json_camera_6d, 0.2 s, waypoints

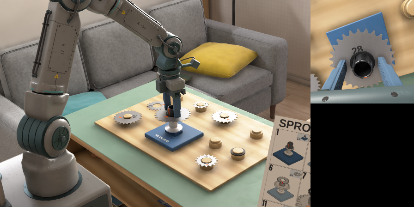R 55 21 1620, 8 89 45, 43 38 -82, 55. Base. Camera 850, -6 -89 -44
{"arm": {"position": [0.055, 0.021, 1.620], "rotation": [0.898, -0.257, 0.357, 0.433, 0.376, -0.819], "gripper": 0.055}, "base": [0.000, 0.000, 0.000]}

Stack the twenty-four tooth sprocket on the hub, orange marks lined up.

{"arm": {"position": [0.026, -0.022, 1.623], "rotation": [0.902, -0.245, 0.355, 0.426, 0.379, -0.821], "gripper": 0.071}, "base": [0.000, 0.000, 0.000]}
